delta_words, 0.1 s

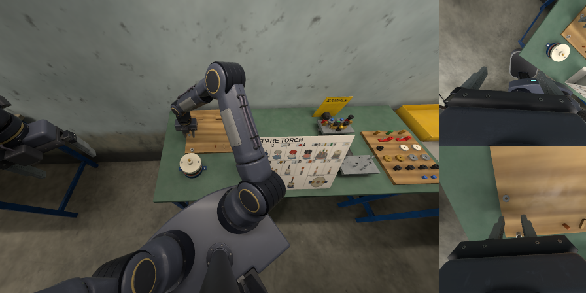R -175 699 495, 0 100 0, 100 0 4, 36. L -408 356 164, 0 100 0, 85 0 52, 110. Base. Head -32 59. Camera 765, 0 86 51, 100 0 0

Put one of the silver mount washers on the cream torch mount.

R left 12 down 15 away 31 tipaway 0 close 6 L right 0 B500500500 E500500
